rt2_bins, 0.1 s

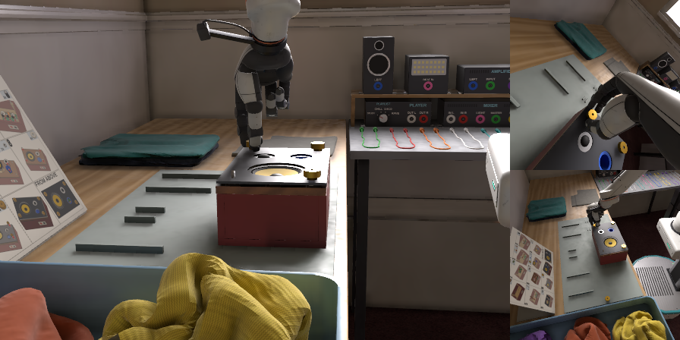R 607 -113 137, -1 0 -100, 41 -91 -1, 26, tips 21 43 176, 34 90 178, 9 90 178, -14 57 91, -30 56 80. Base. Camera 257 999 347, 29 -93 -23, -96 -29 -2

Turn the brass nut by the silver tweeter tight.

0 128 128 128 128 128 163 205 128 128 128 128 128 128 128 128 128 128 128 129 128 128 129 128 128 128
